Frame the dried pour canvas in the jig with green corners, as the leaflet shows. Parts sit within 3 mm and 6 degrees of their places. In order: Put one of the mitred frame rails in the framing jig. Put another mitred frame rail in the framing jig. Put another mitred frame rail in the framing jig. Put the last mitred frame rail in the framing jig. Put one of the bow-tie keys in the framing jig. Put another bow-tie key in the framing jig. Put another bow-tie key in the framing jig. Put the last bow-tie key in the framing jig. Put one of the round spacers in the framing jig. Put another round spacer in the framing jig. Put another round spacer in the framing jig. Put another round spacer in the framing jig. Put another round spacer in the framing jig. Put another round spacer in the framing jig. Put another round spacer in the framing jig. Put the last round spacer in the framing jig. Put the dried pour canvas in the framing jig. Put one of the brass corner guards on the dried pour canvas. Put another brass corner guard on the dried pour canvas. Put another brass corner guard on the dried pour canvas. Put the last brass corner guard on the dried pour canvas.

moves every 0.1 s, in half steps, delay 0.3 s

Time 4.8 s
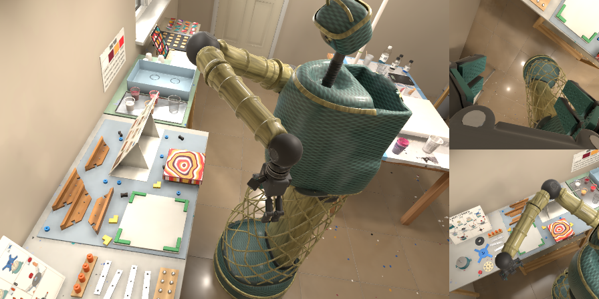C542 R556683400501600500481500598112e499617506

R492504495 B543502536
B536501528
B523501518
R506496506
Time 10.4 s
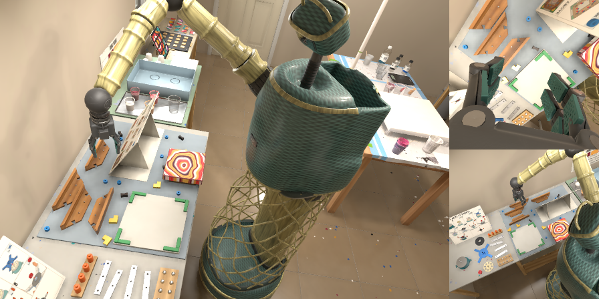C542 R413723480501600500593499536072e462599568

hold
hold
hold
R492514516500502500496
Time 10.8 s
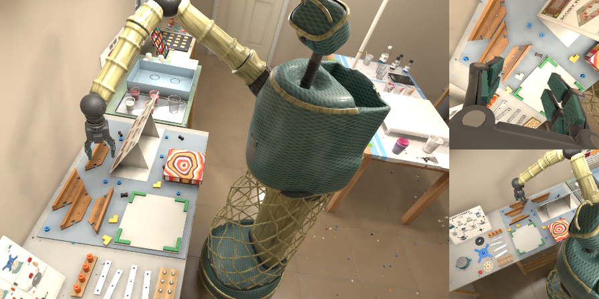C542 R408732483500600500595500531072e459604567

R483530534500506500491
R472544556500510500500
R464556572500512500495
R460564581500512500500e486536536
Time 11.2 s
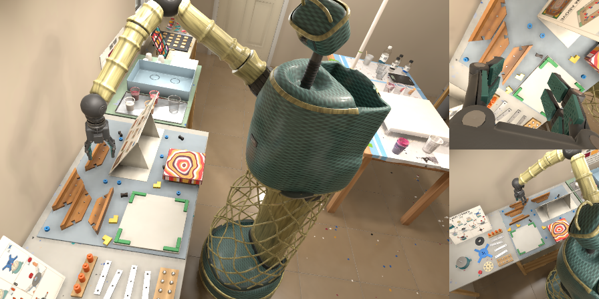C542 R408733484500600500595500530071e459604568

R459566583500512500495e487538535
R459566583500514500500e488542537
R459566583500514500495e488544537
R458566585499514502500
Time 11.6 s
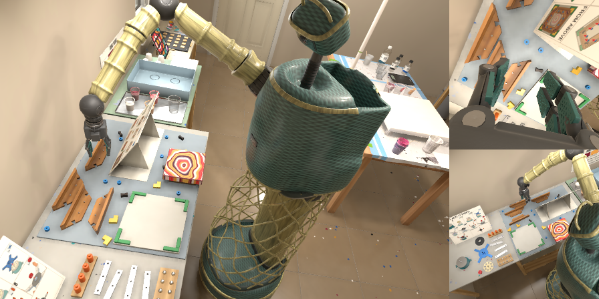C542 R400745499500600500598500522058e456612575

R458566585501514503495
R457568586502514501500
R458568585500514500495
R460566586499514502500e491554530
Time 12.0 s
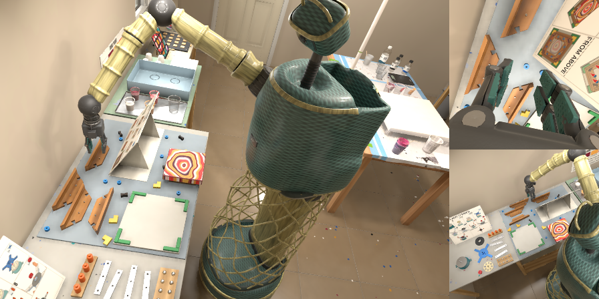C542 R391760518501600499599499512047e453622584

R460564581501512503497
R463562574502512501500
R469560563502512501500
R480552539
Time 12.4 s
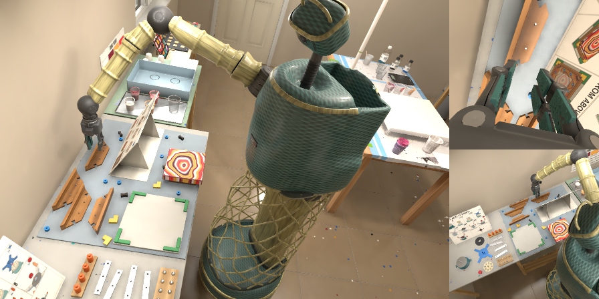C542 R383773535501600499600499502036e451634592

R492540516
R499522502
R501504498
R502498497
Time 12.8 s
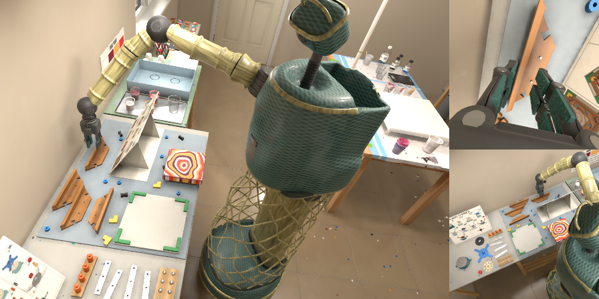C542 R375789551501600500600499493033e449646595

hold
R501502498
R500518496500502500500
R500534496
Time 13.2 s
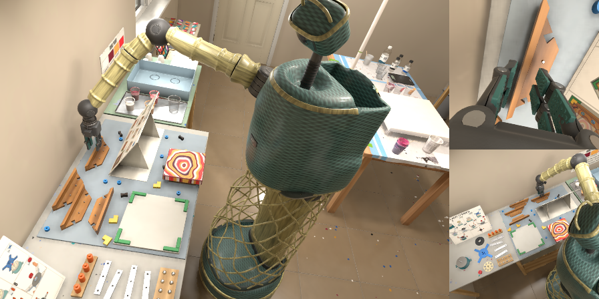C542 R374791552500600500600500493033e449649595

R499540497e492524483
R498534499
R501518498
R503504499
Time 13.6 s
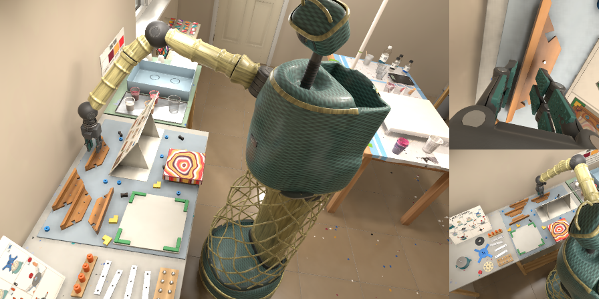C542 R375796551500600500600500493033e448652594

hold
R501498498502500501467
R501500498
hold
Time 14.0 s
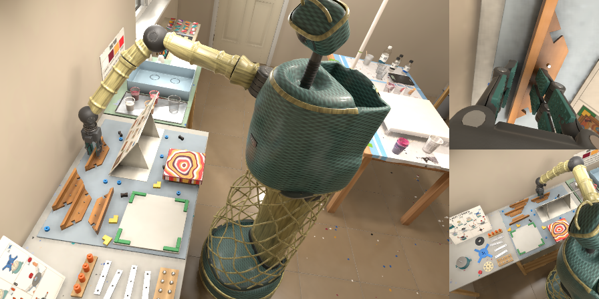C542 R374800551500600500600500493033e447655592

hold
hold
hold
R501472498
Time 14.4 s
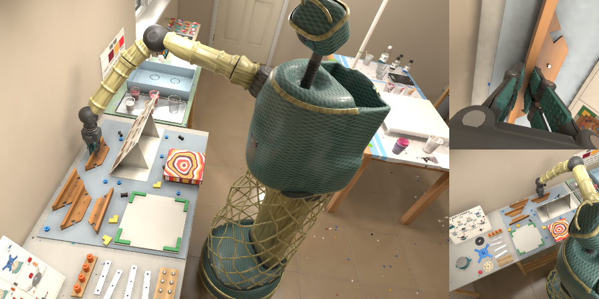C542 R374800551500600501600500493012e447654591

R502448497500498500500
R509440478498488499500
R522446455498474499500
R532450423500458500500e501460479
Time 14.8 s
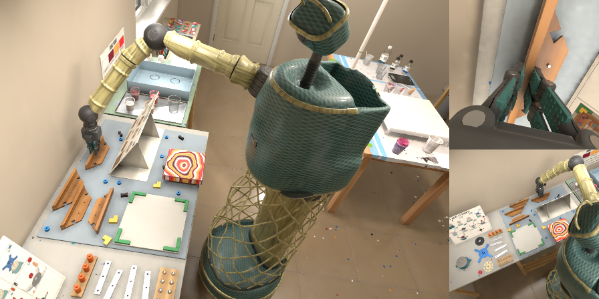C542 R374797551499600501600501493011e447653592

R542454401500446500500e500458467
R548458391500440500500e497466460
R551464386500436500500e495476459
R552476381501434498500e492488450
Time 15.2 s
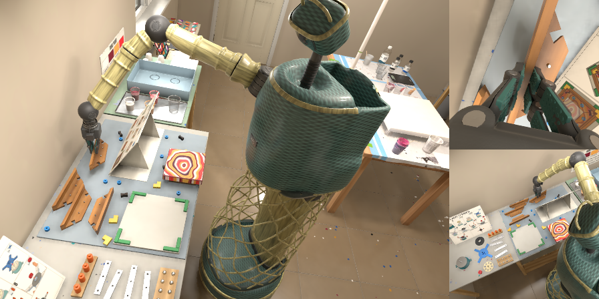C542 R380785539499600500598501518011e449644592

R550486380499434497500e489498443
R550494376498432499500e487504438
R554498378498432499500e489508436
R562498383498430499500e490510434
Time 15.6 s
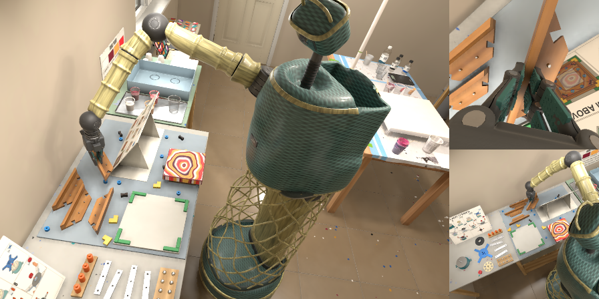C542 R390779513500600500578500562011e447638582

R567498391498430499500e494506439
R583498403500428500500
R599500418500426500500
R613498437498426499500
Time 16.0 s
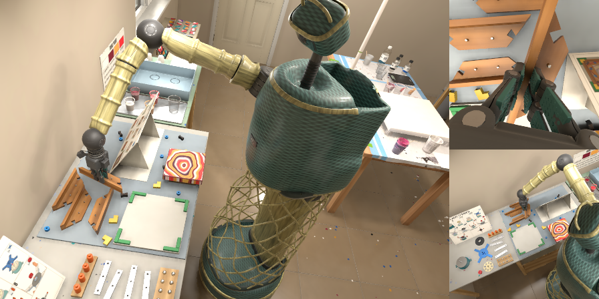C542 R403779487500600500535500594011e445639567

R620498456498428499500
R625498468500432500500e505480465
R626498473501434498500e507478459
R628498474501434498500e507482455
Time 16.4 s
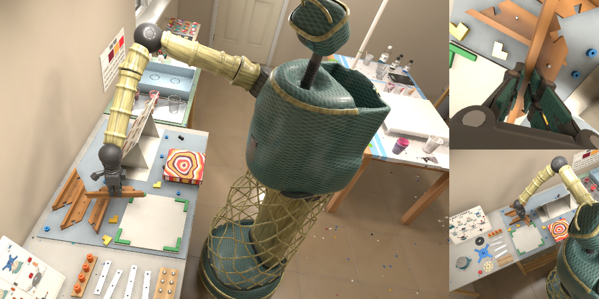C542 R425779470500600500479500598011e444638556

R629500475501434498500e507486452
R628500477501434498500e508488446
R628500477501434498500e511488438
R625502475501434498500
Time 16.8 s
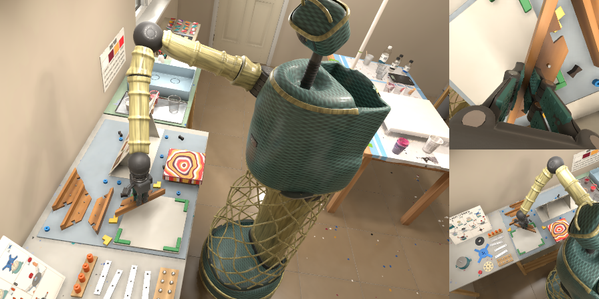C542 R453779463500600501433499575011e446633547

R618506475501438498500
R596530480500450500500
R570552487500464500500
R538558493501480498500
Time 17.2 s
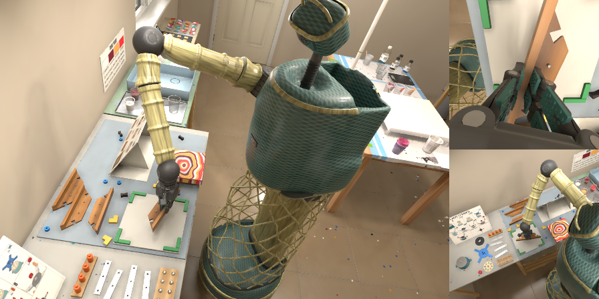C542 R482779458499600501405499532011e448631533

R512552496
R503530499498498499500
hold
hold
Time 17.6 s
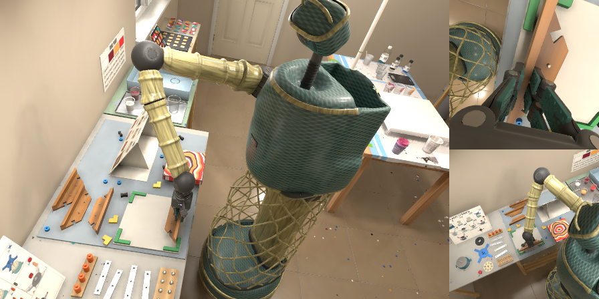C542 R494790455500600502400499509011e450638518

hold
hold
hold
hold
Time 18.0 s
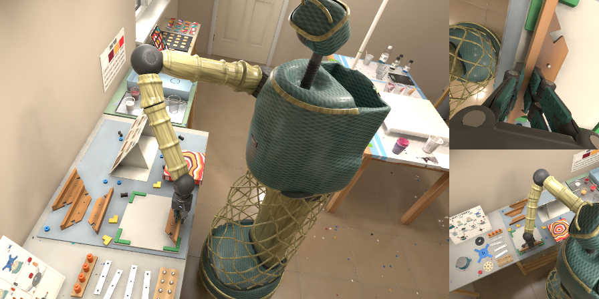C542 R495792455500600501400500509011e449641517

R499498502
hold
hold
R500500500
R501500498
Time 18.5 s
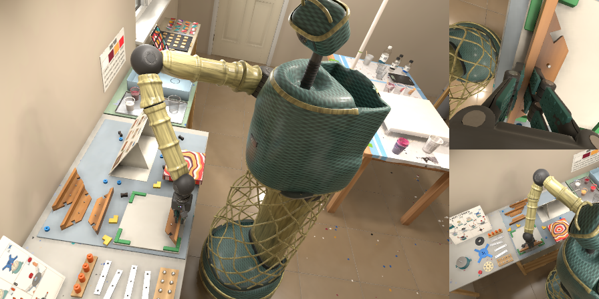C542 R495792455500600501400500509011e449641517

R498504499
R497510501
R497514501501500498500
R497514501
R500510500
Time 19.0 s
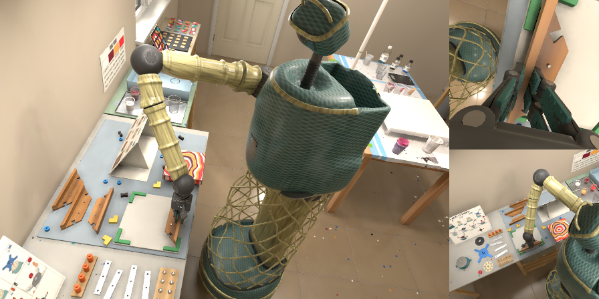C542 R494793455500600501400500509011e449642517

R502504497
R502502497499500502500
R501506498497500501500
R502508501
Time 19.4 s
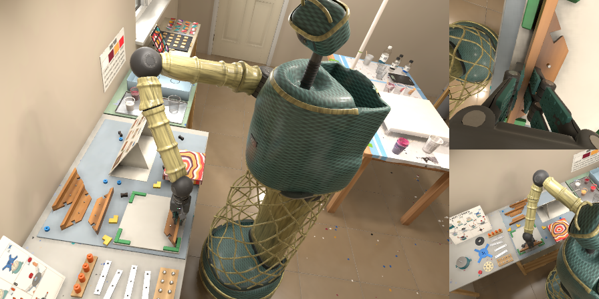C542 R494796455501600502400500509011e449644516

R504506500
hold
R503500499
hold
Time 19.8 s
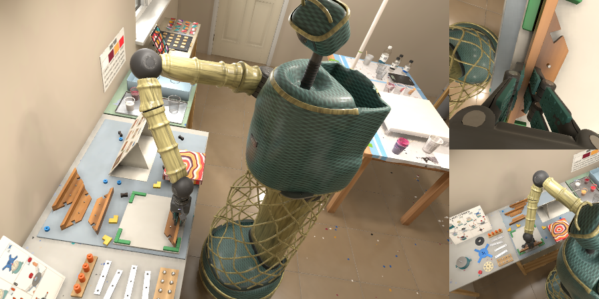C542 R494797455500600500400500509011e449645516

hold
R500500500500500500512
hold
hold
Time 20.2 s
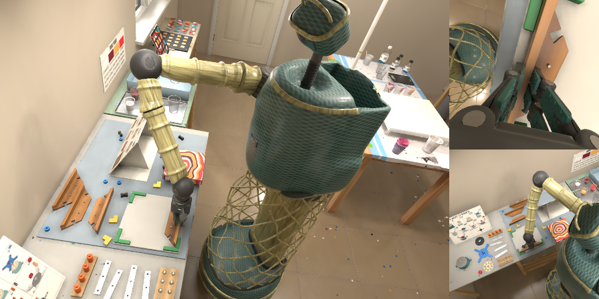C542 R494797455500600500400500509011e449646516

R501500498
R501488498
R502464501e501472513
R496448502500504500500e502462523
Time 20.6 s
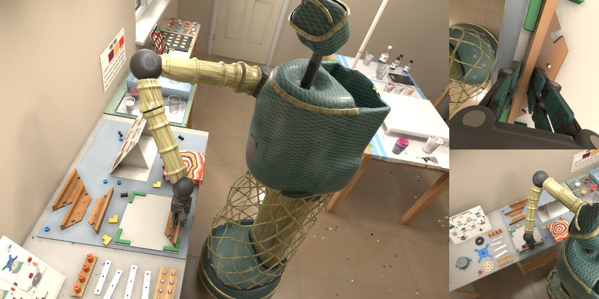C542 R494797455500600500400500509024e449646516

R487450501500510500500e502462527
R466466502500526500500
R437486505500546500500
R416498509500562500503
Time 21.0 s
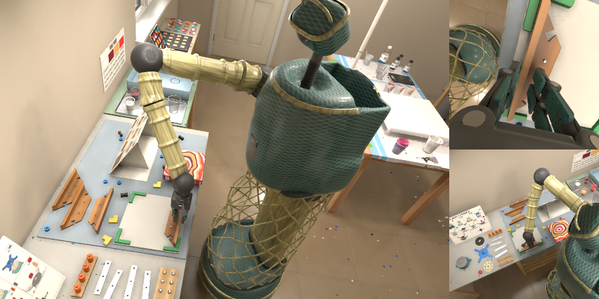C542 R494791455500600500400500510024e449640518

R406500509500570500500
R405500508500572500500
R403500507500574500500
R403500507500574500500
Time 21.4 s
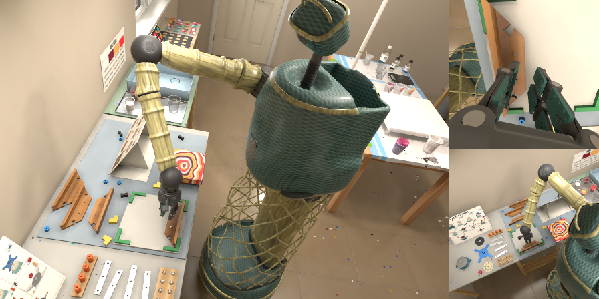C542 R479786456500600500412500547027e447638528

R403500507502574501500
R405500508502572501500
R405500508499572502500
R405500508499572502503
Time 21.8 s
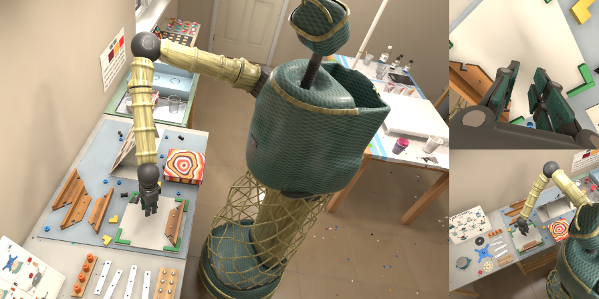C542 R457786458501600500451500587027e445640539

R402500509500572500500
R403498507502572501500
R403498507501574503500
R405500508501574503500
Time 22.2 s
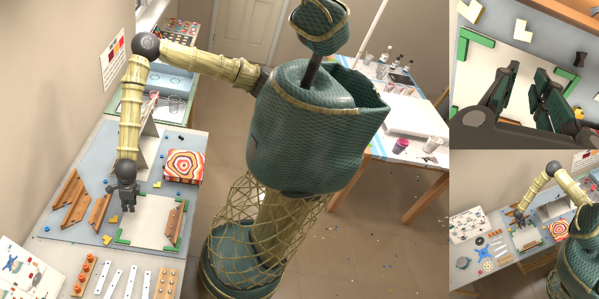C542 R436786461501600500505500600030e444643546

R405500508500572500500
R403500507500572500500
R403500507501572503500e499516487
R405500508501572503503e498518477
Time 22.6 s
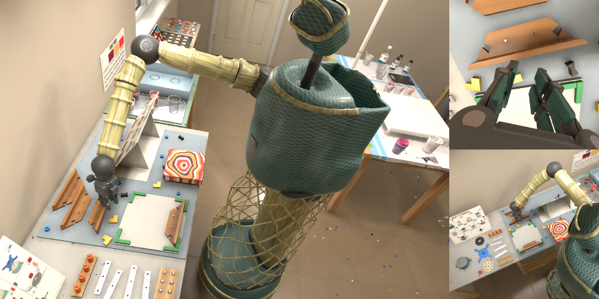C542 R414786463501600500558499581030e443647548

R403498507501572503500e498524477
R408502508501570503500e497532475
R416506509500564500500e499534476
R436514507500548500500
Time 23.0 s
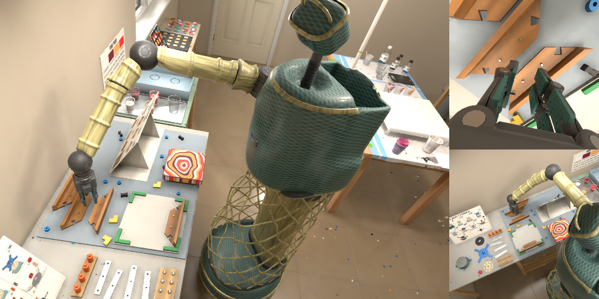C542 R392786465501600500593499538033e442652545

R465526504501526503500
R487526499501510503500
R498514499
hold
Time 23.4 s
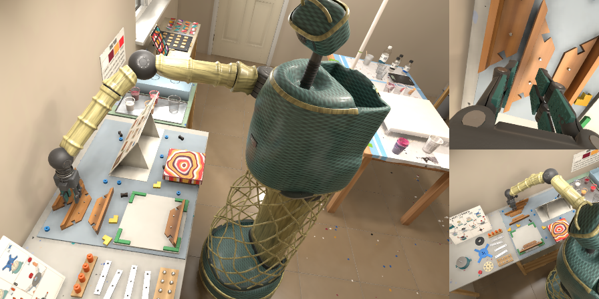C542 R376789467501600500600499496033e442660540

hold
hold
hold
R503520499
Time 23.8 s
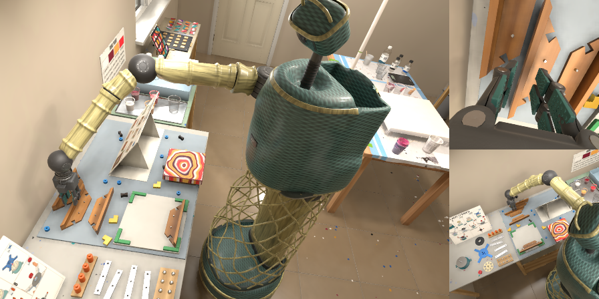C542 R375791467501600500600499493033e442663539

R506538499501502503500
R506544499
R501536498
R501520498
hold
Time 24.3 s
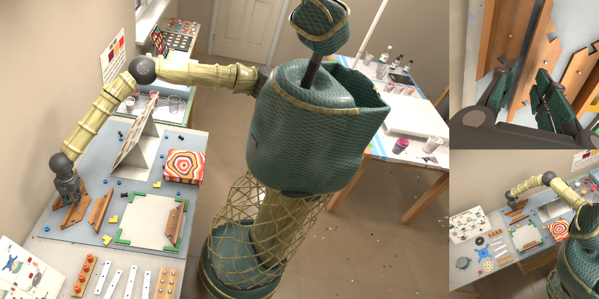C542 R376796467500600500600500493033e442666538

hold
R500498500500500500467
hold
hold
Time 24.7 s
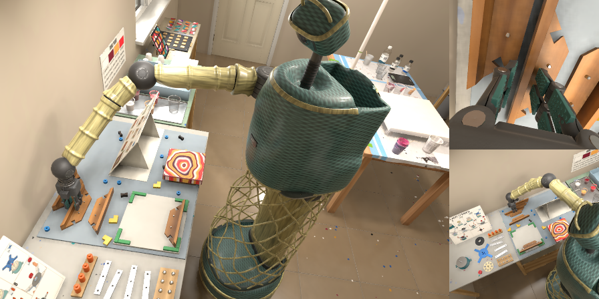C542 R376801466499600500600501493033e442669537

hold
hold
hold
hold
